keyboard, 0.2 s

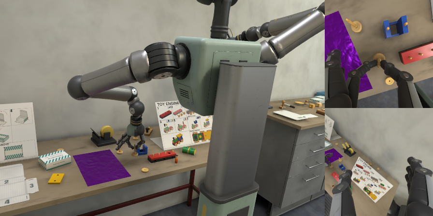R 304 73 1483, -73 48 49, 35 -36 87, 126, tips 0 -75 145, 23 74 147, 0 74 147, -23 74 147. L -107 580 1232, -3 98 21, 99 0 12, 4, tips 0 12 145, 23 -90 139, 0 -10 147, -23 -90 139. Base. Camera 669, 2 28 96, 100 -7 0

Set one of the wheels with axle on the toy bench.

L> a31 r3 w18 q5 x4 index 0 3 2 ring 0 3 2
